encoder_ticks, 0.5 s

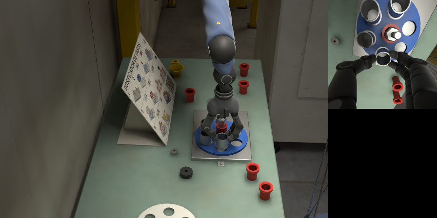R joints 93 21 -115 117 -67 -8 -4, 583 -13 906, 0 0 -100, -99 -14 0, 31, tips 0 -26 176, 15 27 177, -15 27 177. Torso joints 820. Base. Camera 763 1291 2009, 2 -80 -60, -100 0 -3
3104,2284,736,3381,1286,1952,2003,31,0,-26,176,15,27,177,-15,27,177,820,0,0,2048

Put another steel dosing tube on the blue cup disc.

3103,2285,736,3381,1287,1950,2002,16,0,-3,167,15,7,171,-15,7,171,820,0,0,2048
